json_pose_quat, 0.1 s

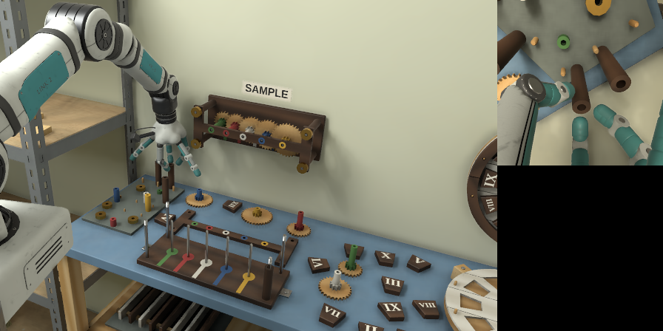R 777 -90 96, 13 -4 -99, 96 -24 14, 30, tips 0 -23 146, 113 -37 129, 14 19 147, -13 18 146, -113 -37 129. Base. Camera -422 -462 688, 90 10 -43, 14 -99 6
{"arm": {"position": [0.777, -0.090, 0.096], "rotation": [0.056, 0.788, 0.612, 0.042], "gripper": 0.030, "thumb": [0.000, -0.023, 0.146], "index": [0.113, -0.037, 0.129], "middle": [0.014, 0.019, 0.147], "ring": [-0.013, 0.018, 0.146], "little": [-0.113, -0.037, 0.129]}, "base": [0.000, 0.000, 0.000]}

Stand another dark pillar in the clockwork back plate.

{"arm": {"position": [0.778, -0.090, 0.088], "rotation": [0.057, 0.788, 0.612, 0.042], "gripper": 0.025, "thumb": [0.000, -0.020, 0.146], "index": [0.112, -0.037, 0.130], "middle": [0.012, 0.016, 0.147], "ring": [-0.011, 0.016, 0.146], "little": [-0.112, -0.037, 0.130]}}
